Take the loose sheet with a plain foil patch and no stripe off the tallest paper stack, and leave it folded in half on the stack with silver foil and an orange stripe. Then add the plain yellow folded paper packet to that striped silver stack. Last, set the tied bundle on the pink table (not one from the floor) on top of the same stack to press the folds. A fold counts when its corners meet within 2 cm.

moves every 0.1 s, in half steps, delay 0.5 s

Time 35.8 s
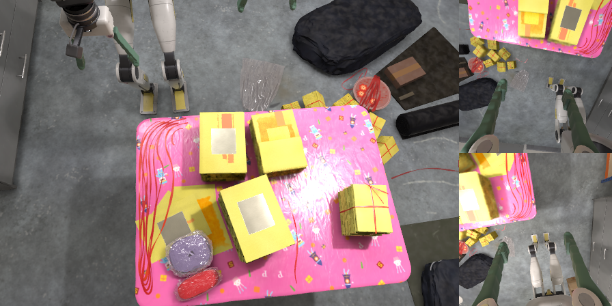C570 R429675372500600500400500490124e361575402 L531660409500600500400500490124e557573479

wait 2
L502500498
L504498498498498502500
L506498496496498504500
L510498494496496506500
L514498492496496508500e514512516
L516498490494496510500e515514520
L518496488492496512500e519520523
L520496489492494512500e521526525
L524498487490492514500e523530525
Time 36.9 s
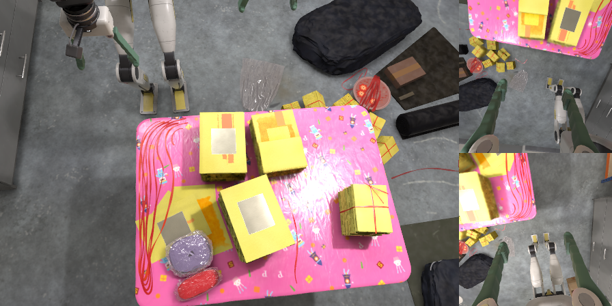C570 R428675372500600500400500490124e361575402 L532660409499600499401498489124e558575480

L526500485488492514500e527534527
L528500483488494516500e529538527
L533502481488494518500e529544525
L535506481488492518500e529548525
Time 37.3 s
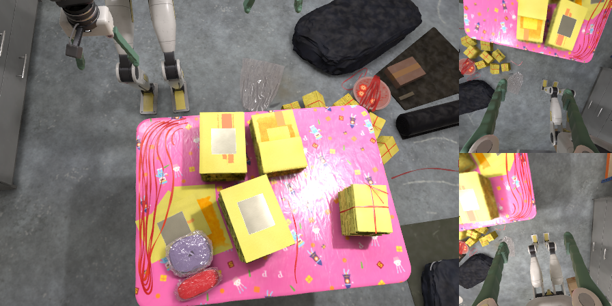C570 R429675372500600500400500490124e361575402 L536659406490599493402489486124e562579485

L535508479485492520500e531554525
L535510477485492520500e531558523
L537516475485494520500e530560517
L537520471483494520500e530566513
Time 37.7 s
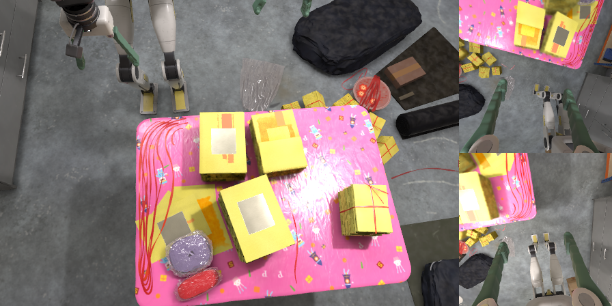C570 R429675372500600500400500490124e361575402 L541659404481597485404478483124e567585489

L535524469483494522500e530572509
L531530467485494522500
L527534463485496520500
L521538459485498520500
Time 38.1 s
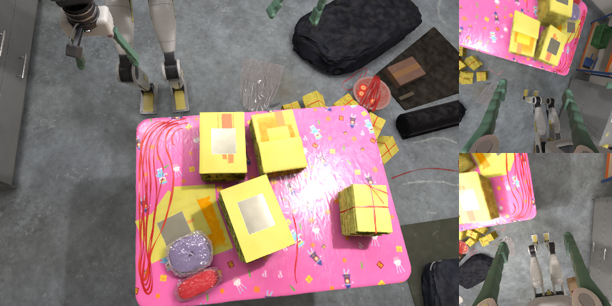C570 R429675372500600500400500490124e361575402 L549660399468591474409462481124e573597494

L515544454485498520500e520582483
L509548448485498520500e517584474
L504548442486500518500e515580468
L498552440486502516500e509574460
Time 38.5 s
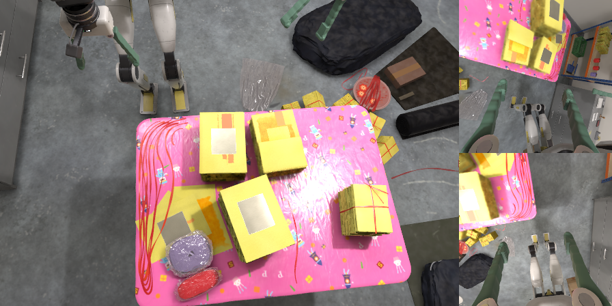C570 R429675372500600500400500490124e361575402 L556665393455581462418446482124e580612496

L488552434488504514500e505568452
L478552429488504512500
L470550427490506512500
L462552427490506510500e494554434
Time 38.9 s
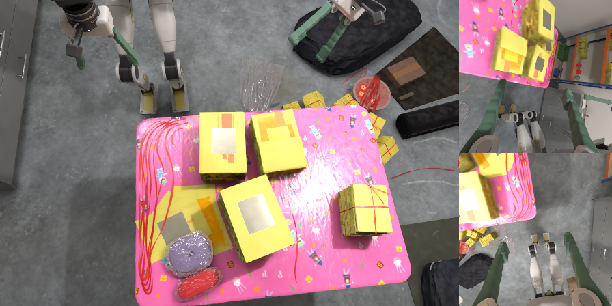C570 R429675372500600500400500490124e361575402 L560674383444569453427433488124e584629492

L456548423490508506500e488538432
L450544423490510502500e482534425
L442538420490510500500e480528419
L438536422490510498500e476522423
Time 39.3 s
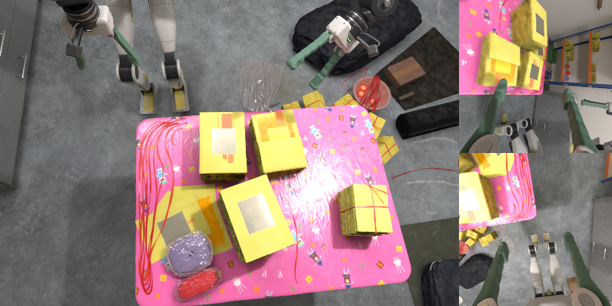C570 R429675372500600500400500490124e361575402 L557687368435556449435424499124e585648477

L436530424490512496500e472512421
L434524426490512492500e468506423
L434518426490512490500e466494421
L436512428490512488500e462488423
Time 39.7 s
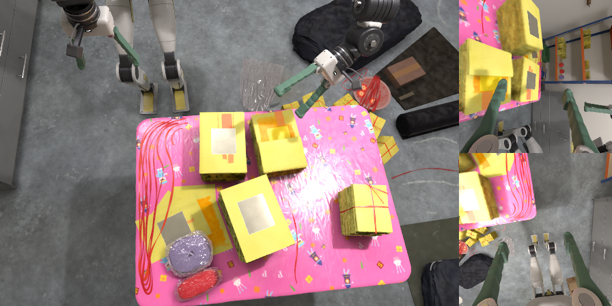C570 R429675372500600500400500490124e361575402 L547697351428549451439421509124e581656460

L438508432488512486500e462484427
L442502436488512484500e460480433
L448498439488512482500e458474435
L454494441489512480500e456466439
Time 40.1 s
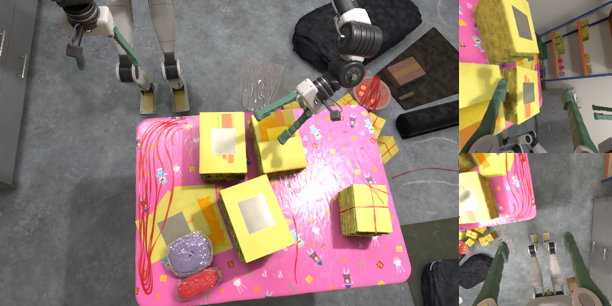C570 R429675372500600500400500490124e361575402 L535703336426548454438424519124e577657447

L459490443487510478500e459464445
L467488447487510476500e457464451
L479488449487510476500e455462453
L489486452487508474500
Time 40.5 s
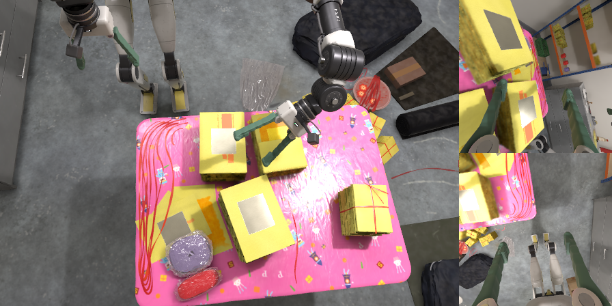C570 R429675372500600500400500490124e361575402 L520704320426553458433433533124e566652426

L499486454487506474500
L511488460489506474500
L521488465489506474500
L527486467489504474500
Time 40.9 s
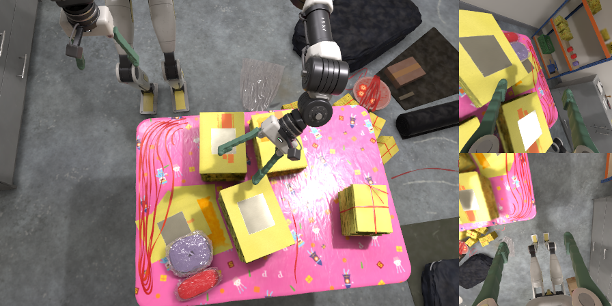C570 R429675372500600500400500490124e361575402 L512702308432561459427449545124e556644414

L531486471491504474500
L533486475491504476500
L533486479491502478500
L532488483492502482500
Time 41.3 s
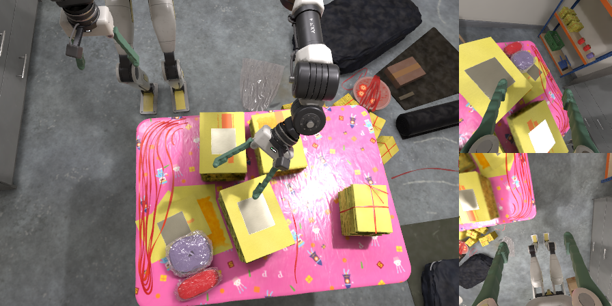C570 R429675372500600500400500490124e361575402 L513700298442569457422468553124e548637407

L528486485494502484500
L524490487496502486500
L518490490496500490500
L512492494498500492500
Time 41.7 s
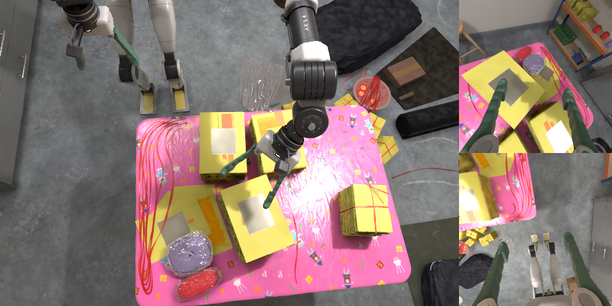C570 R428675372500600500400500490124e361575402 L520697293454575453420486558124e543632404

L508496498
hold
hold
hold
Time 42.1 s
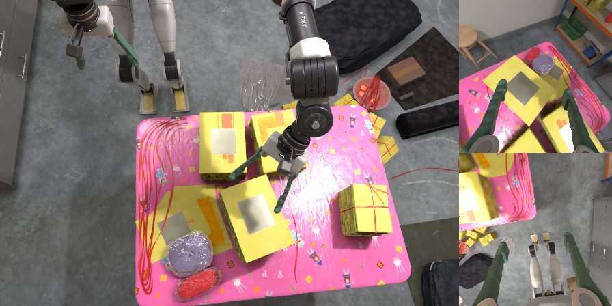C570 R429675372500600500400500490124e361575402 L526694290461578451420497559124e539629403

hold
R500502500
R500506500 L500498500
R500512500e500512498 Le504502502
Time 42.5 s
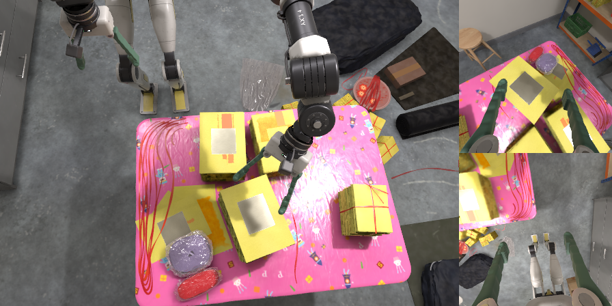C570 R429675372500600500400500490124e361575402 L527693289463579451420500560124e539628402

R500518500e498520496 Le506506502
R500522500e498524494 Le504510500
R502524498e498526492 L500494498498500500500e504510500
R500530500e498532492 Le502512500
R500536500e498536490 Le502514500
R500538500e496540488 Le500514498
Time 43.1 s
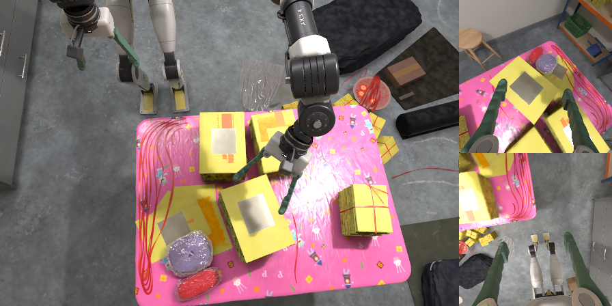C570 R429677372500600500400500490124e361578401 L527693289463579451420500559124e539629402

R500540500e496544486 Le500514498
R500542500e496546484 Le500516498
R500542500e496548484 Le498514498
R500544500e496550482 Le498514498
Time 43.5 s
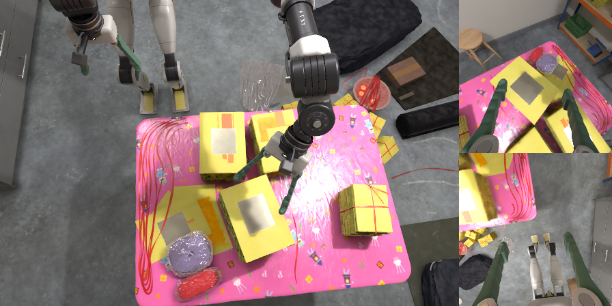C570 R429682372500600500400500490124e361582400 L527693289464579450420500559124e540630403

R500544500e496550482 Le498516496
R500542500e496548484 Le496516496
R500540500e496548484 Le496518496
R500536500e496548486 Le496518496
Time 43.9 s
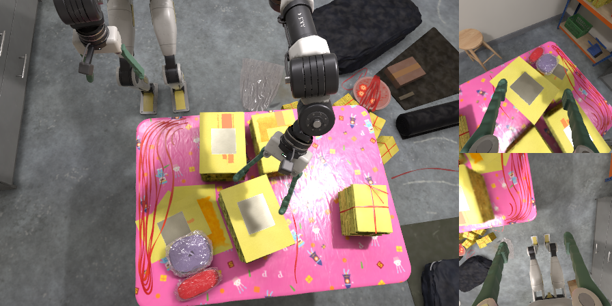C570 R429691372500600500400500490124e360592397 L527693289464579450419500559124e540634402

R500532500e496546488 L500502500e494518496
R500528500e496540488 Le494516496
R500524500e498532490 Le494512496
R500518500e498526490 Le496508496
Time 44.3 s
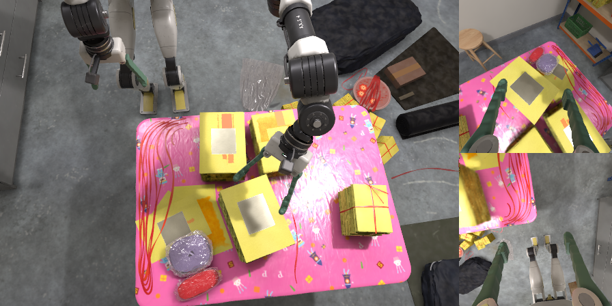C570 R429700372500600500400500490124e359602393 L527693289464579450420500559124e540637402

R500514500e498520492 L500502500e496508498
R500508500e498514494
Re500508496
hold
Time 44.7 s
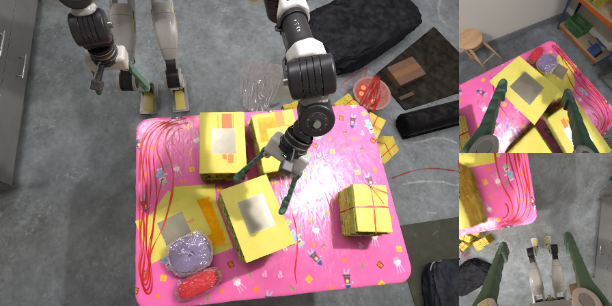C570 R429707372500600500400500490124e358612390 L527693289464579450420500559124e539641401

hold
hold
L500502500
L500508498500500500460
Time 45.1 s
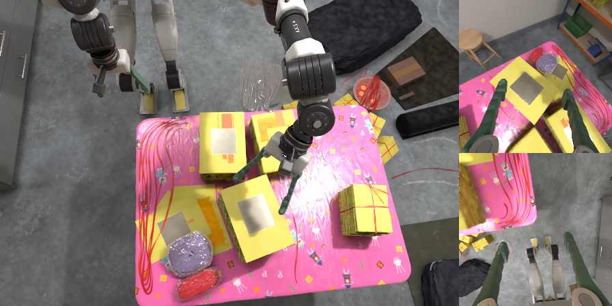C570 R429710372500600500400500490124e358616388 L527693289464579450420500559124e539643401

L502522490500500500460
L505540480500500500460
L505556472
L507558468500500500460
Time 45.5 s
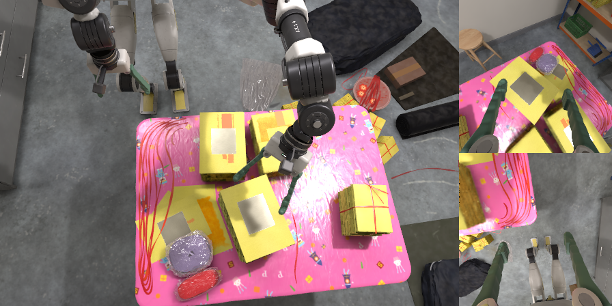C570 R429710372500600500400500490124e358617388 L527693289464579450420500559124e539643401

L507554472500500500460
L505546476500500500461
L505538480
L504528484
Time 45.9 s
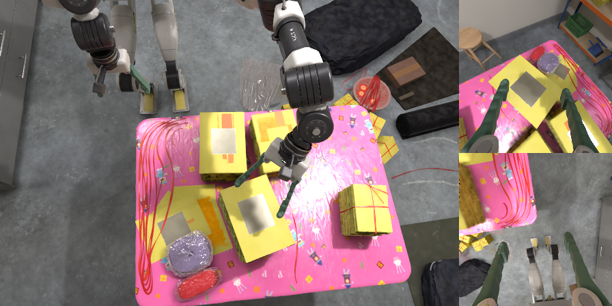C570 R429710372500600500400500490124e358617388 L528699286463579450420500560111e537646399

L502516492
hold
R500500502
hold
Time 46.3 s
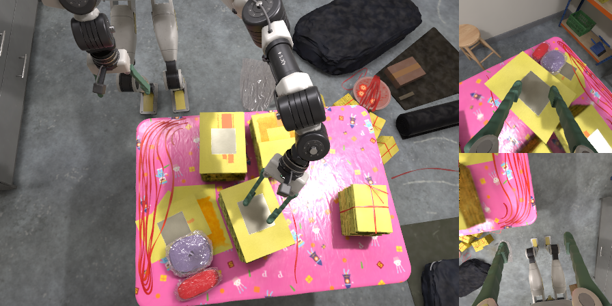C570 R429710372500600500400500490124e358617388 L529711281463579451420500560051e528655391

L500502498
L500506500
L498508502
L498510502
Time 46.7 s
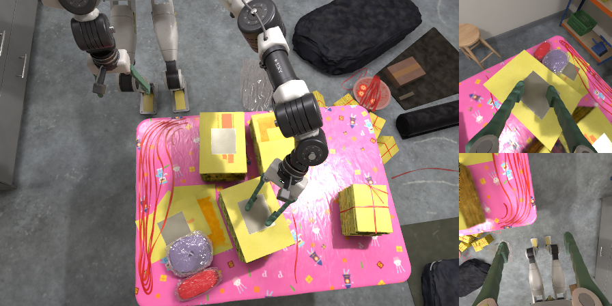C570 R429710372500600500400500490124e358617388 L529713280463579451420500560051e528656390

L498510502
L500510500
L500508500
L500508500
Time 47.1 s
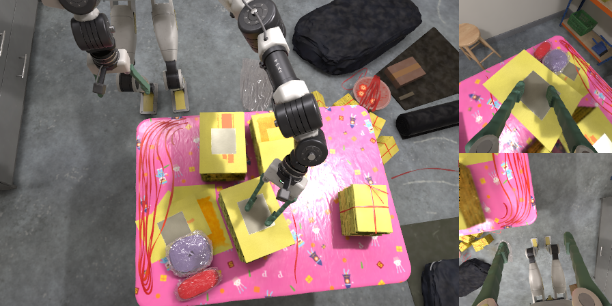C570 R429710372500600500400500490124e358617388 L529714280463579451420500560051e528657390

L500508500
L500500500
hold
hold
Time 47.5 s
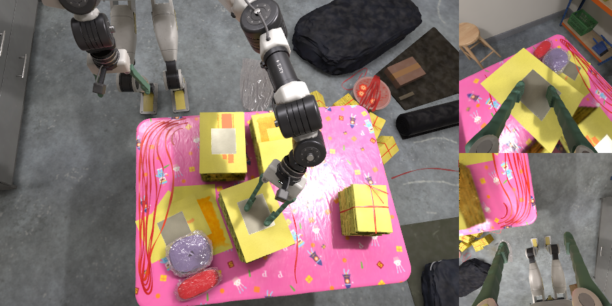C570 R429710372500600500400500490124e358617388 L529716280463579451420500560051e529658391

hold
hold
hold
L500504500500496500500
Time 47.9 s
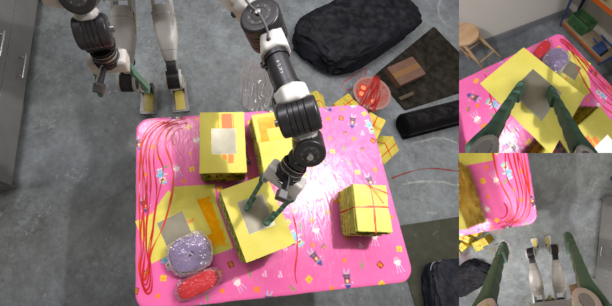C570 R429710372500600500400500490124e358617388 L529715280463579451420500560051e529658391

L498508502500494500500
L498512504500488500500
L498510506502484500500
L496508508502478500500
L494508508502474500500
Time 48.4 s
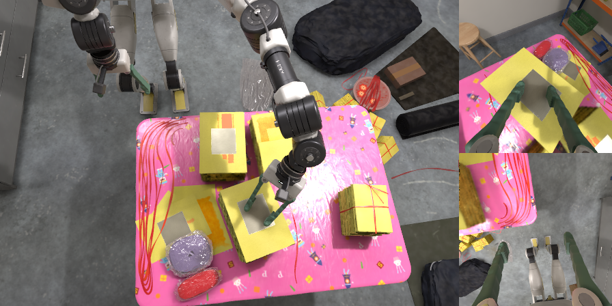C570 R429710372500600500400500490124e358617388 L529716280464579450419500559051e530657391

L496508512500470500500
L496508512500468500500
L496508512500468500500
L494508510502468500500
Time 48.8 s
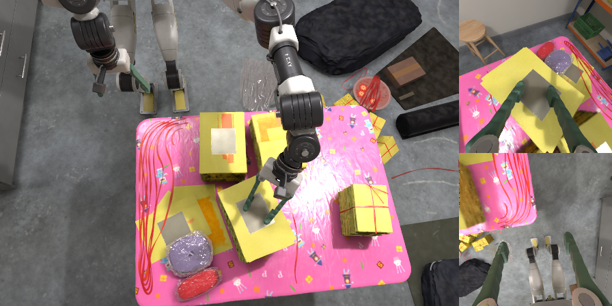C570 R429710372500600500400500490124e358617388 L528716281468579447414500551051e536658394

L494506510502468500500
L494506512500470500500
L494506512500470500500
L496506512500468500500
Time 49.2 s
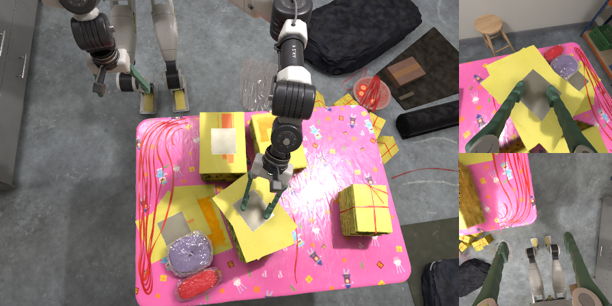C570 R429710372500600500400500490124e358617388 L527716283481578441405500531051e547660401

L494506512502468500500
L494506512502468500500
L494506512502468500500
L494506512500468500500
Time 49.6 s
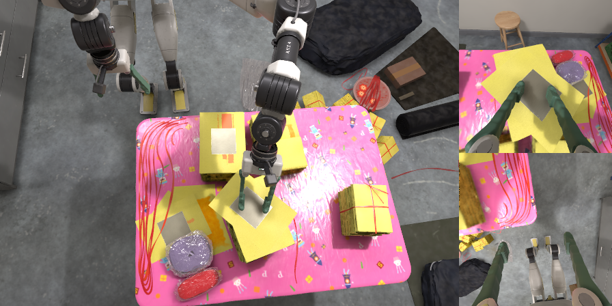C570 R429710372500600500400500490124e358617388 L526716285495578438400500509051e550661403

L494506512500470500500
L496506510502472500500
L496506508502478500500
L498506506502484500500
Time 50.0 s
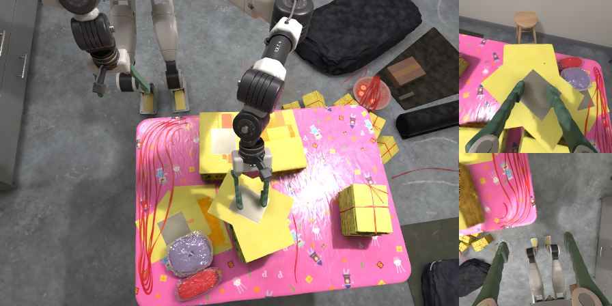C570 R429710372500600500400500490124e358617388 L525716287509578439401500485051e548661401

L500506504502490500500
hold
L500506500
hold
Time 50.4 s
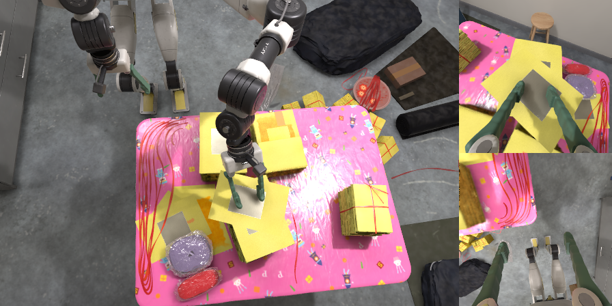C570 R429710372500600500400500490124e358617388 L524716290521578442406500465051e543660398

L500504500
L500494500e498484502
L500484500e496478502
L500482498502504500500e498478502
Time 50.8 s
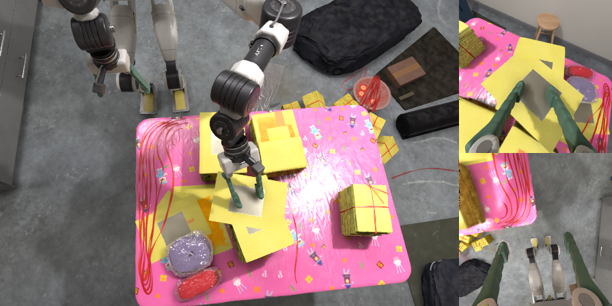C570 R429710372500600500400500490124e358617388 L523716290525579443408500460051e540659396

L500490498506510500500e496482502
L502494496508516502500e500484502
L502502496512520502500
L504502494514524502500
L500500492514528502500
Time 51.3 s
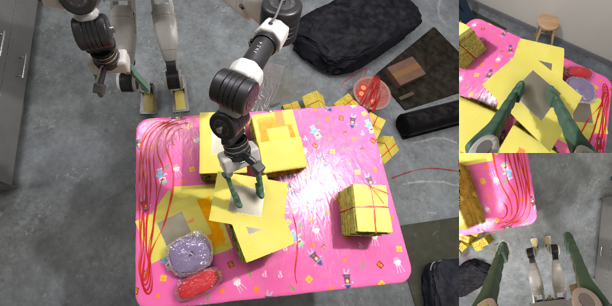C570 R429710372500600500400500490124e358617388 L523714290525579444408500460051e539657396

L500502492516528502500
L500504494516528500500
L502506494516528500500
L504506494516526502500e431482474
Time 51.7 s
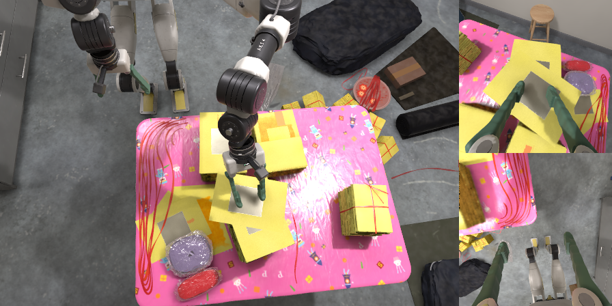C570 R429710372500600500400500490124e358617388 L524713289517583447404502472051e538654396

L502502494512520502500
L502502496508514500500e429496476
L502504498508512500500e415510472
L500494490504512500500
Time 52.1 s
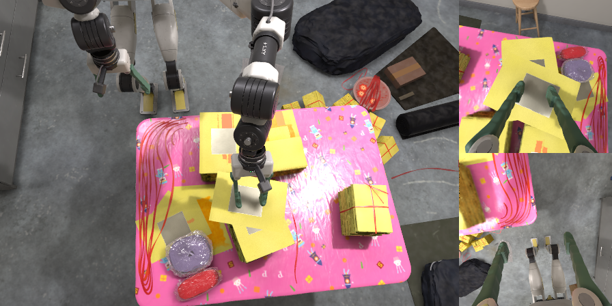C570 R429710372500600500400500490124e358617388 L524714288504590456400502496051e530652392

L498492490504512498500e468496493
L500494500504508498500e496488502
L504504508504504500500
hold
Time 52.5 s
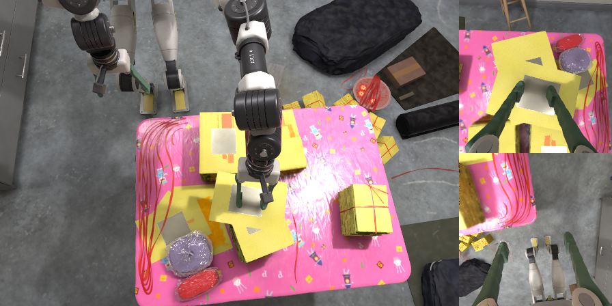C570 R429710372500600500400500490124e358617388 L525715287497593462400500508051e518650388

L500504498
hold
L500502502
L498502504502500500500
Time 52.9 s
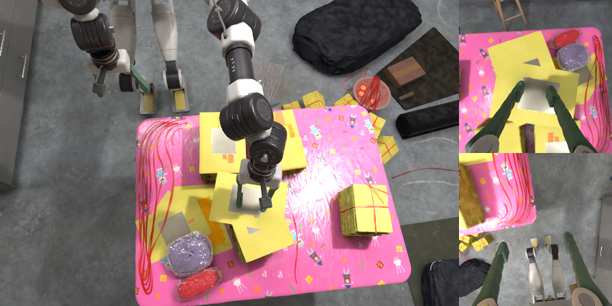C570 R429710372500600500400500490124e358617388 L525713287495594466401500515051e509650386

L498506506504500500500
L496508506504500498500
L498508506
L498508504502500500500
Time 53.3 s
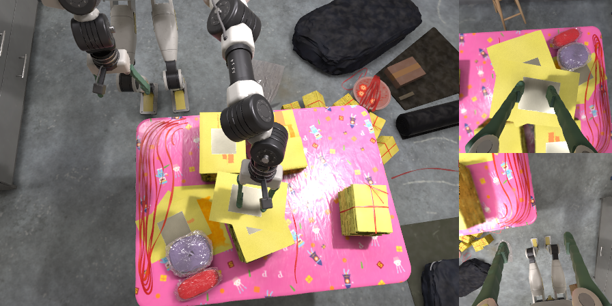C570 R429710372500600500400500490124e358617388 L525714286495594466401500515051e509650386

L500510504
L498510502502500500500
L500508500
L500500500500500500500
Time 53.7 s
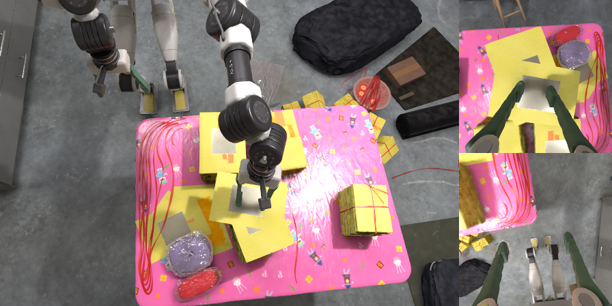C570 R429710372500600500400500490124e358617388 L524715288495595468401500515051e509651385

L500500500
hold
hold
hold
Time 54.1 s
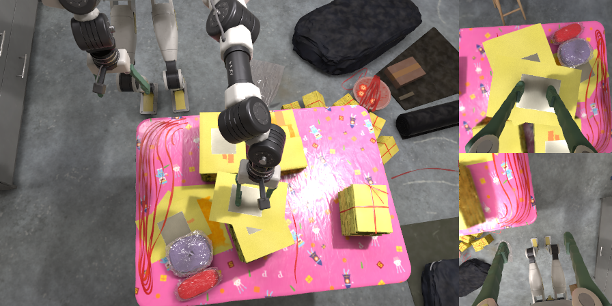C570 R429710372500600500400500490124e358617388 L524716288495595469401500515051e509651385

hold
hold
hold
L500502500
hold
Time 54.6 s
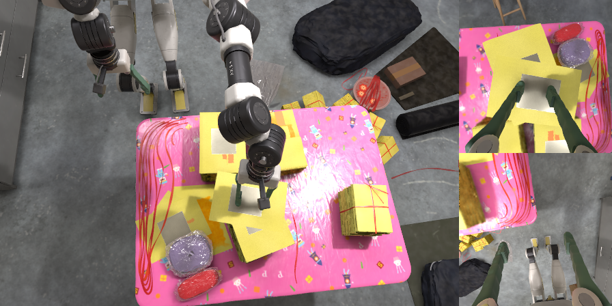C570 R429710372500600500400500490124e358617388 L524716288495595469401500515051e509651385

L500502500502500500500
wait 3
L500502500500500500490
L500502500500500500490
L500504498500500500490
hold
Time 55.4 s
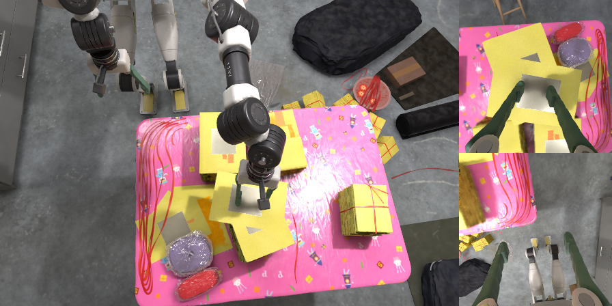C570 R429710372500600500400500490124e358617388 L524716288495595470401500515051e508652385

L500502500500500500490
L500502500500500500490
L500504498500500500490
L500504498500500500490
L500502498500500500490
L500502498500500500490
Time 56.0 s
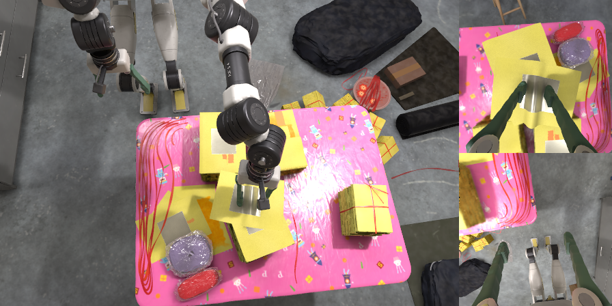C570 R429710372500600500400500490124e358617388 L524717288495595470401500515034e508652385

L500502500500500500493
L500502500500500500495
L500502498
L500502498498500500495
